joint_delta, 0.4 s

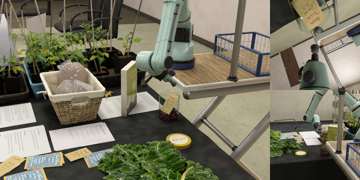R joints -63 41 -7 113 33 73 34, 424 253 179, -71 -23 -66, 8 -96 26, 40. Camera 997 1488 705, -28 -88 -38, -95 30 1

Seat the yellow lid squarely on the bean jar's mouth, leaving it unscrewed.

R448472483470508394543500
